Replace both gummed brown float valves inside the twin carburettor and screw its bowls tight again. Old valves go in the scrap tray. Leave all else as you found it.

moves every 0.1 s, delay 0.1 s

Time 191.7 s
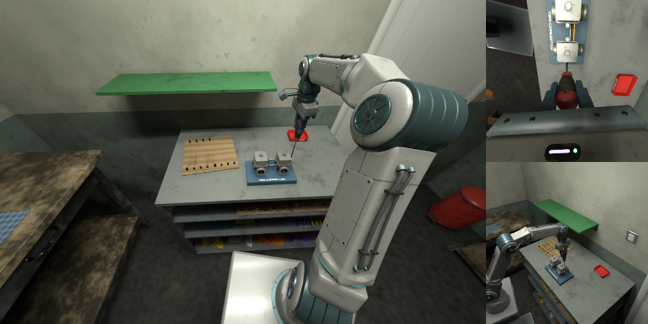C547 R559603386505600501475500597031e558536298

R500502498500442499500
R502502500499442500500
R502502500499443500500
R502502501499443500500
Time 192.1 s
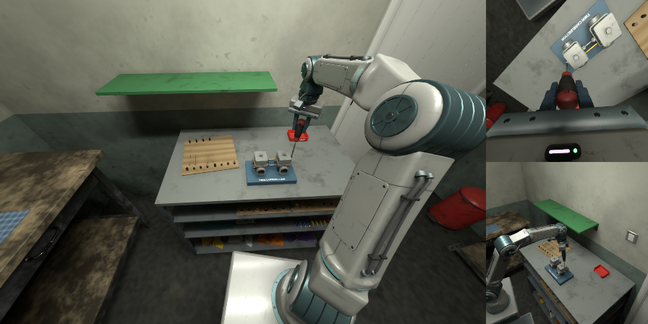C547 R559603386503600505411500545031e562535295

R502502499500442500500e518505500
R502502500500442500500
R504502500500443501500
R502502502499443500500
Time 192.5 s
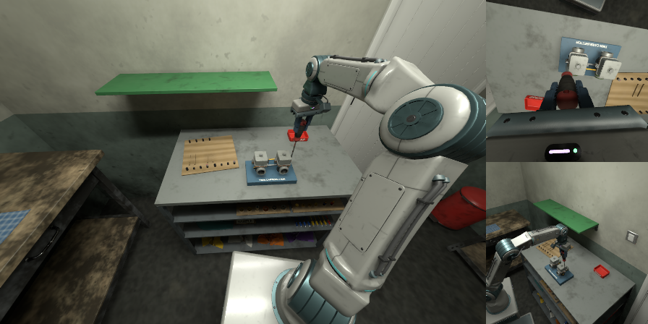C547 R560603386497600505411500454031e570538295

R502502502499442500500
R501502503499446500500e520513509
R501502500500466500500
hold
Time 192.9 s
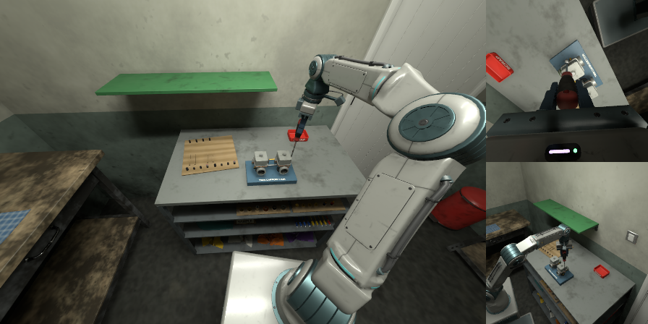C547 R560603386495600502460500408031e576541298

R500502499500498500500
hold
hold
R500497501499505500500
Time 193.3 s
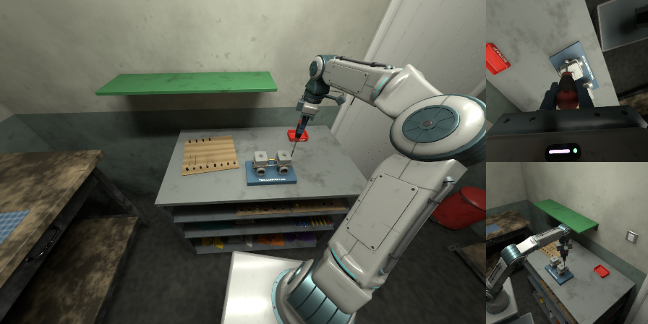C547 R561603386494600502465500406031e577542298

R500493501499509500500
R499492500500507500500
R501493499500503500500
R505490499499502498500
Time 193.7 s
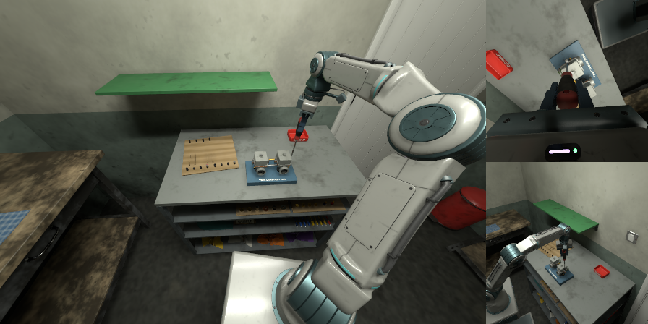C547 R561601386495600502457500410031e576541298

R512490499497501495500
R527503496494502490500
R541521492492503485500
R549531492490504482500
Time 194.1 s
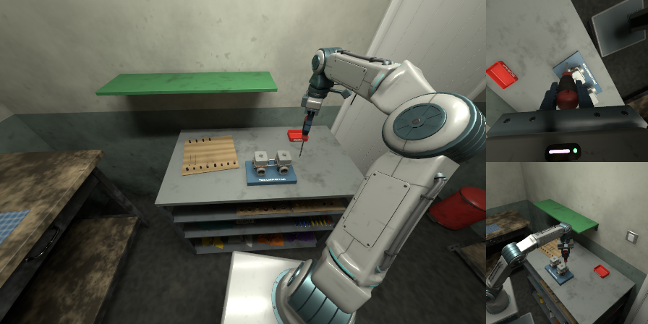C547 R571602384508599494454499411031e575542300

R550532492489503481500e505512515
R550532493489503481500e506514517
R550531491490504481500e505515517
R547532491490504480500e504517519
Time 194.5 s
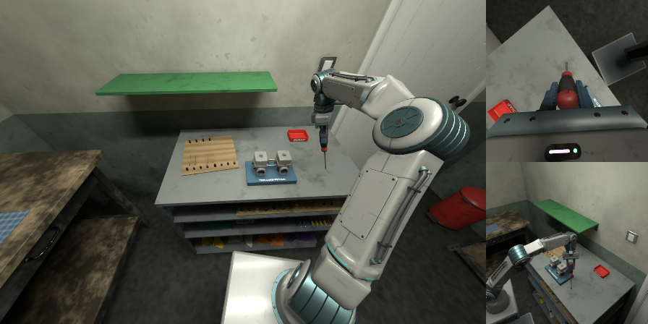C547 R593615380534591478449498414031e577548306

R544535491490503481500
R535541494492502485500
R526544497495502491500
R513539498498501495500
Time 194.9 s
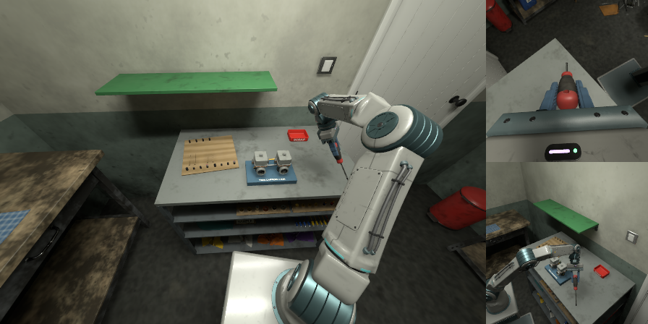C547 R607630378551579466446499416031e579554313

R503530500500500499500
R494522505502500504500
R488521508505500508500e509508503
R482528512508500512500e512508501
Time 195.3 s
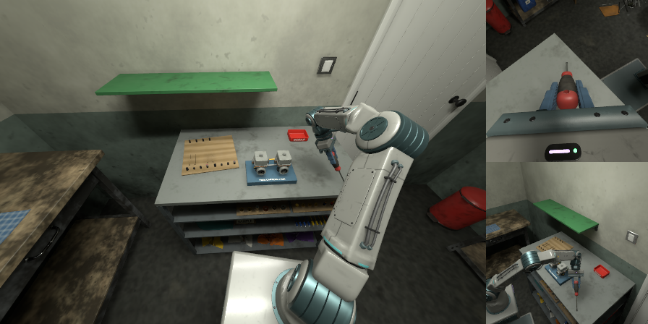C547 R607642379551579466445500417032e582560319

R477540514511499517500e517510498
R482542512511500517500
R486541510510500516500
R491535507508500514500
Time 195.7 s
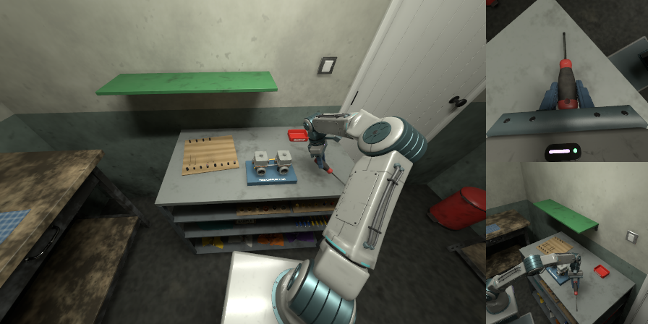C547 R599657384534591477445500416032e587565319

R494527504507500511500
R497521502506500509500
R496519503505500508500
R497519501505500508500
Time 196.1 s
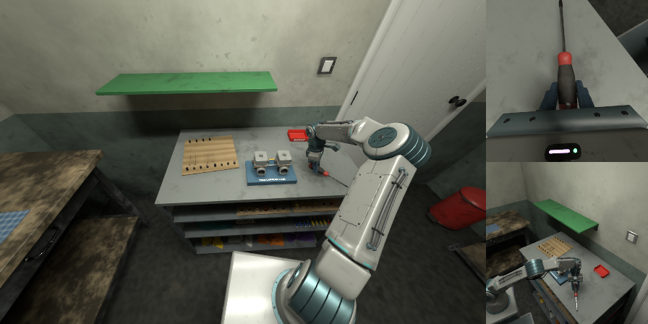C547 R597666386525595483445500416032e591567318

R498517501505500508523
R499511501
hold
hold
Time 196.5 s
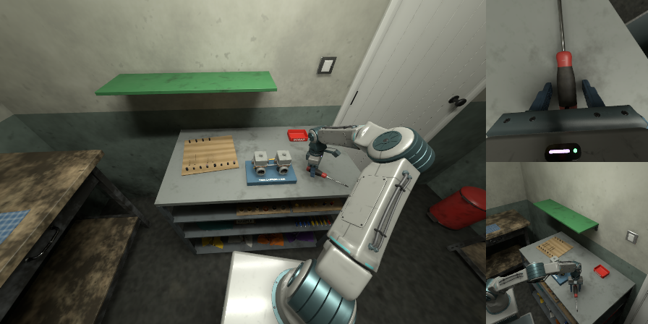C547 R596671386518598487445499416055e594570317

hold
hold
R499500500
R499498500
